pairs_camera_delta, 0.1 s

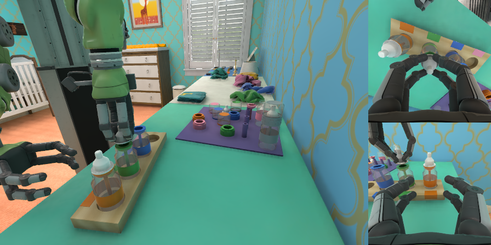R -263 100 363, 98 15 -9, -15 41 -90, 61, tips 18 -38 147, 18 38 147, -18 38 147, -18 -38 147. L -146 26 409, 4 92 40, -14 -39 91, 8, tips 19 12 146, 18 -11 145, -18 -11 145, -18 11 145. Base. Camera 322, -5 -91 -40

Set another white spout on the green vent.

R: position x=+0 y=+0 z=+0 grip=+1 index index_x=+0 index_y=+1 index_z=+0 middle middle_x=+0 middle_y=+1 middle_z=+0 ring ring_x=+0 ring_y=-1 ring_z=+0 | L: position x=+0 y=+7 z=+3 grip=-2 thumb thumb_x=+0 thumb_y=-1 thumb_z=+0 index index_x=+0 index_y=+1 index_z=-1 middle middle_x=+0 middle_y=+1 middle_z=+0 ring ring_x=+0 ring_y=-1 ring_z=+0 | base forward=+0 left=+0 turn_left=+0.0
